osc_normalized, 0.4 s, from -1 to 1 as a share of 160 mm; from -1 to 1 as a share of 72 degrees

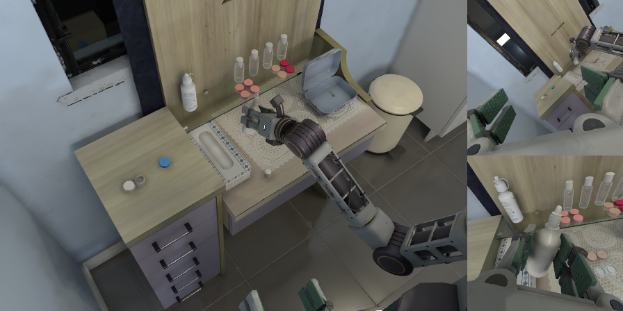R 602 -561 182, 61 -61 -51, -79 -47 -39, 39. L 484 -36 374, 51 -86 -9, -80 -43 -42, 112. Camera 528 164 1089, 10 -54 -84, -98 -19 1

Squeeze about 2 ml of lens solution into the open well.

[0.391, 0.421, 0.007, 0.155, -0.042, 0.019, 0.33, 0.002, 0.002, 0.000, 0.000, 0.000, 0.000, -1.00]
